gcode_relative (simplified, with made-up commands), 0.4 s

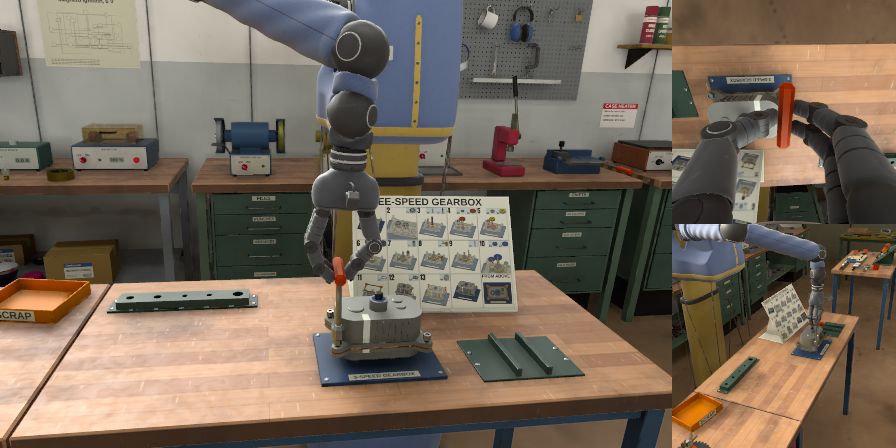R 857 -210 211, 1 -5 -100, 0 -100 5, 12, tips 0 -17 176, 15 17 178, -15 17 178. Base. Camera 1659 -272 552, -95 6 -31, 6 100 2

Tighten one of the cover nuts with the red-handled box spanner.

G91 G1 X-0.7 Y-0.1 Z-10.4 A0.0 B0.0 C0.0 S0.1
